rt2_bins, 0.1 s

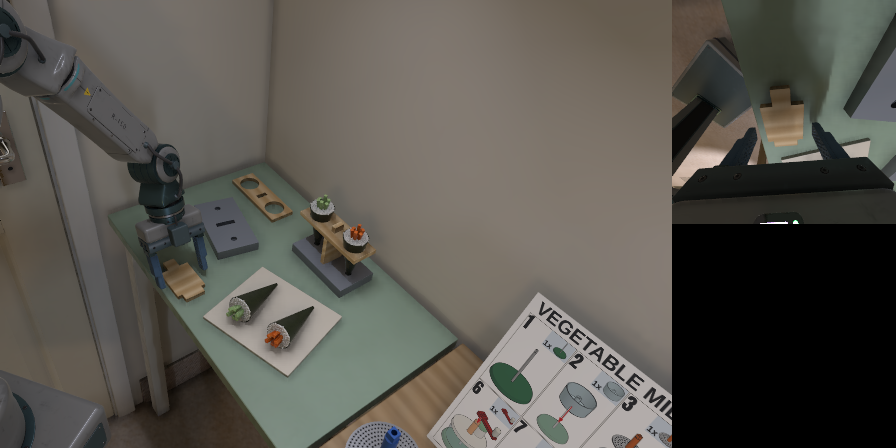R 492 -70 29, -18 -27 -95, 83 -55 0, 78. Base. Camera -149 -454 820, 75 12 -66, 27 -95 13

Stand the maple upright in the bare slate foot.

0 128 128 126 128 128 128 74 128 128 128
